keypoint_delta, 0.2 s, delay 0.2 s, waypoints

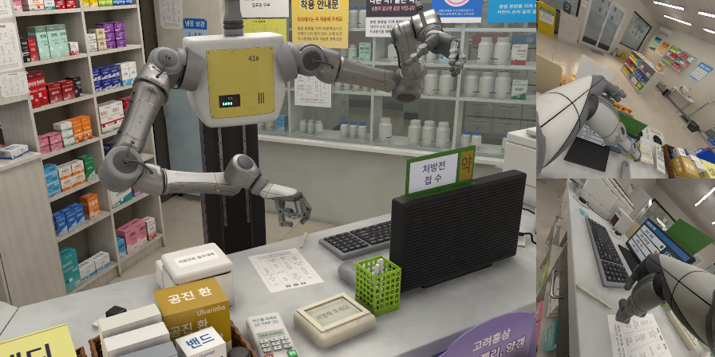R 62 660 1438, 27 95 -16, 94 -30 -17, 10, tips 17 32 122, 18 69 124, 7 47 81, -11 43 71. L 419 199 1427, -60 44 -67, -76 -4 65, 104, tips 9 10 133, 25 -112 135, 7 -113 135, -11 -113 131. Camera 732, -1 34 94, 100 4 0

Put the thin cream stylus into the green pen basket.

R499506500497502501505499500t500500500i499500500m500499500r500500500 L500500500501501500501500500
